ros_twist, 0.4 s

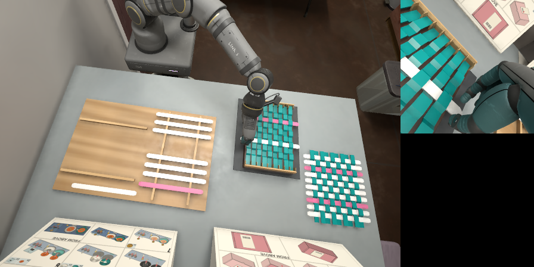R 488 423 46, 0 0 -100, 100 -6 0, 10, tips 12 23 104, 13 56 105, 6 36 62. Base. Camera 717 257 690, -33 1 -94, -10 99 5

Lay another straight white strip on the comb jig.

twist: {linear: {x: 0.066, y: -0.158, z: 0.059}, angular: {x: 0.00, y: 0.00, z: 0.03}}
gripper: {position: 0.011}
thumb: {thumb_x: 0.000, thumb_y: 0.000, thumb_z: 0.000}
index: {index_x: 0.000, index_y: 0.000, index_z: 0.000}
middle: {middle_x: 0.000, middle_y: 0.000, middle_z: 0.000}
cmd_vel: {linear: {x: 0.000, y: 0.000}, angular: {z: 0.000}}
